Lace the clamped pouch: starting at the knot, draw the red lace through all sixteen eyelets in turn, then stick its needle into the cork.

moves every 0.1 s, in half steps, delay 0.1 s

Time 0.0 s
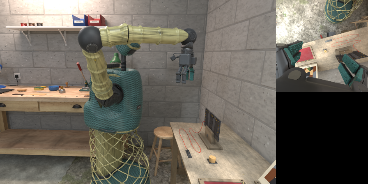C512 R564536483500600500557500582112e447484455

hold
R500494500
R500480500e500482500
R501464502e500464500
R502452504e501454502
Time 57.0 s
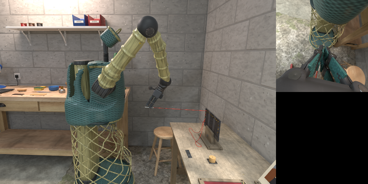C512 R519600585450586511521500598003e504464506

B443500500
B440500500
B437500500
B434500500
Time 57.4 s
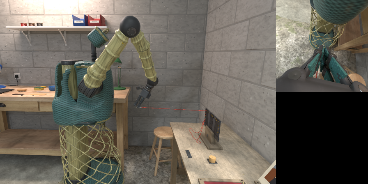C512 R493600586450586511521500598003e477464508

B432500500
B430500500
B429500500
B428500500
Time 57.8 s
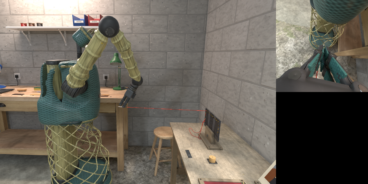C512 R463600588450586511521500598003e447464509

B427500500
B427500500
B427500500
B427500500
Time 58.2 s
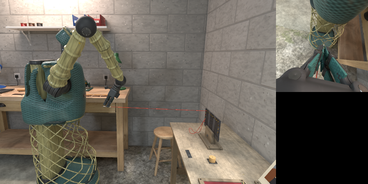C512 R431599589450586511521500598003e414464511

B427500500
B428500500
B431500500
B433500500
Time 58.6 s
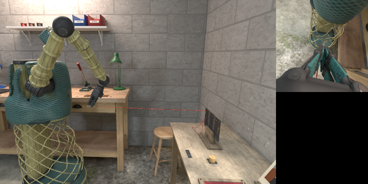C512 R399599591450586511521500598003e383464512

B434500500
B437500500
B440500500
B443500500
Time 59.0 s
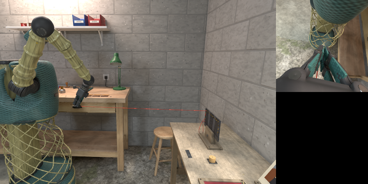C512 R370599592450586511521500598003e354464514

B447500500
B450500500
B454500500
B458500500
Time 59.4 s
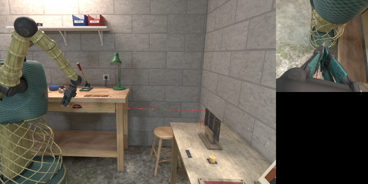C512 R347599593450586511521500598003e332464515

R498500501 B463500500
B468500500
B473500500
B477500500
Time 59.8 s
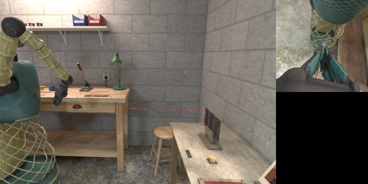C512 R331599594450586511521500598003e318464515

B482500500
B488500500
B493500500
hold
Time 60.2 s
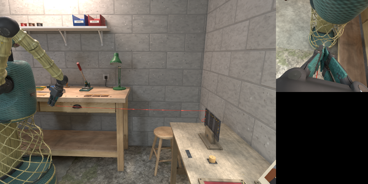C512 R324599595450586511521500598003e312464516

hold
hold
R498500501
R494500501
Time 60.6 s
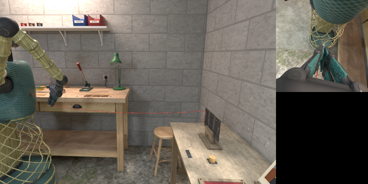C512 R323600595449586511521500598003e312464516

R489500501
R489500501
R489498501
R487498502
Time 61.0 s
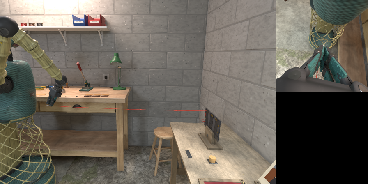C512 R321600595449586511521500598003e311463516

R487500502
R488500503
R490500503
R489500501
